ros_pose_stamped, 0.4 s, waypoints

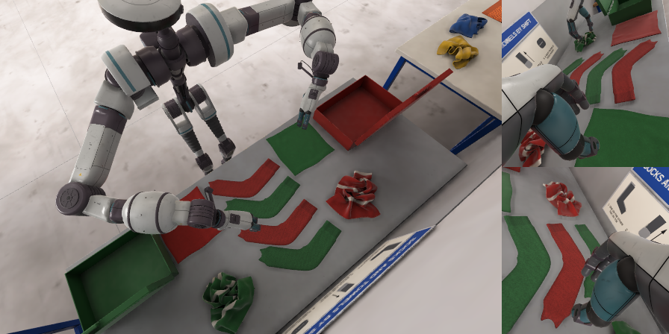R 722 -155 996, 0 0 -100, 67 74 0, 55, tips 21 20 153, 30 95 155, 6 96 154. L 507 357 1060, 0 -6 -100, -57 82 -5, 55, tips 22 -20 153, 30 -96 155, 6 -96 154. Base. Camera 948 -192 1988, -38 20 -90, 59 80 -7
right_pose: {position: {x: 0.7219, y: -0.1548, z: 0.9963}, orientation: {x: 0.358, y: 0.934, z: -0.001, w: 0.001}}
right_gripper: {position: 0.0549}
right_thumb: {thumb_x: 0.0215, thumb_y: 0.0202, thumb_z: 0.1529}
right_index: {index_x: 0.0297, index_y: 0.0955, index_z: 0.1547}
right_middle: {middle_x: 0.0059, middle_y: 0.0956, middle_z: 0.1543}
left_pose: {position: {x: 0.5071, y: 0.3567, z: 1.0603}, orientation: {x: 0.300, y: -0.954, z: 0.030, w: 0.009}}
left_gripper: {position: 0.0551}
left_thumb: {thumb_x: 0.0216, thumb_y: -0.0202, thumb_z: 0.1529}
left_index: {index_x: 0.0297, index_y: -0.0955, index_z: 0.1547}
left_middle: {middle_x: 0.0059, middle_y: -0.0958, middle_z: 0.1543}
base: {forward: 0.0000, left: 0.0000, turn_left: 0.000}

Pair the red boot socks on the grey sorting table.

right_pose: {position: {x: 0.7216, y: -0.1547, z: 0.9954}, orientation: {x: 0.358, y: 0.934, z: -0.001, w: 0.000}}
right_gripper: {position: 0.0554}
right_thumb: {thumb_x: 0.0216, thumb_y: 0.0193, thumb_z: 0.1530}
right_index: {index_x: 0.0297, index_y: 0.0953, index_z: 0.1548}
right_middle: {middle_x: 0.0059, middle_y: 0.0951, middle_z: 0.1545}
left_pose: {position: {x: 0.5356, y: 0.3457, z: 1.0368}, orientation: {x: 0.297, y: -0.953, z: 0.058, w: 0.018}}
left_thumb: {thumb_x: 0.0216, thumb_y: -0.0193, thumb_z: 0.1530}
left_index: {index_x: 0.0297, index_y: -0.0953, index_z: 0.1548}
left_middle: {middle_x: 0.0060, middle_y: -0.0957, middle_z: 0.1544}
